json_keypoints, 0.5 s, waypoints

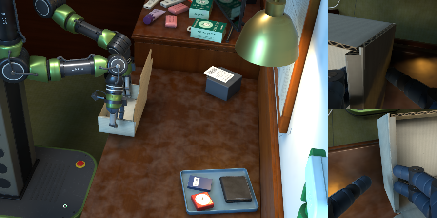R 394 -138 786, 2 22 -98, 5 97 22, 28, tips 0 -23 145, 12 22 147, -12 22 147. L 388 114 726, 13 -30 -95, 4 95 -29, 4, tips 0 12 142, 12 -9 146, -12 -10 145. Base. Camera 697 -1549 1955, -7 79 -61, 99 12 4
{"right": {"points": [392.2, -164.2, 902.9, 393.1, -161.1, 780.6, 395.6, -114.6, 791.0], "thumb": [0.0, -23.0, 145.2], "index": [11.5, 21.9, 146.5], "middle": [-11.5, 21.8, 146.6]}, "left": {"points": [372.2, 150.0, 839.6, 388.3, 125.7, 722.6, 387.3, 102.8, 729.6], "thumb": [0.0, 11.7, 142.1], "index": [11.5, -8.7, 145.5], "middle": [-11.5, -10.1, 145.3]}, "base": [0.0, 0.0, 0.000]}

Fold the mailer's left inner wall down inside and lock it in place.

{"right": {"points": [390.5, -162.8, 896.1, 390.7, -161.7, 773.7, 393.3, -114.7, 783.5], "thumb": [0.0, -22.9, 145.1], "index": [11.5, 24.6, 148.5], "middle": [-11.5, 19.4, 145.8]}, "left": {"points": [372.1, 126.5, 838.0, 389.0, 123.7, 718.8, 388.1, 103.8, 720.8], "thumb": [0.0, -2.5, 136.0], "index": [11.5, 8.3, 137.6], "middle": [-11.5, 6.0, 138.5]}, "base": [-0.5, 0.4, 0.000]}
